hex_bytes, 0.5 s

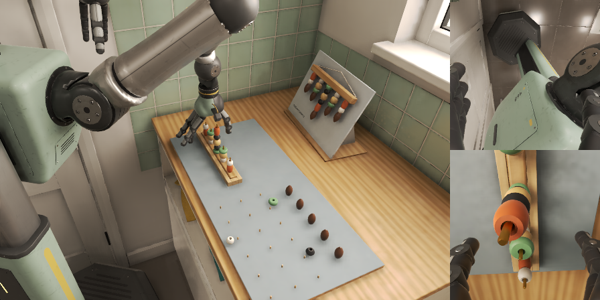R -43 653 899, 1 100 1, -92 1 -40, 114, tips 0 -65 148, 23 97 134, 0 67 149, -23 98 133. L -309 317 818, -7 98 -21, 38 -17 -91, 126, tips 0 76 145, 23 -74 147, 0 -74 147, -23 -74 147. Camera 728, 1 63 78, 100 -1 0

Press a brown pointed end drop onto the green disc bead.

8147F778E80080080005A8008327FD8008127E08007C57FF800803803800800800800800800000800800800800800800800800800800800800
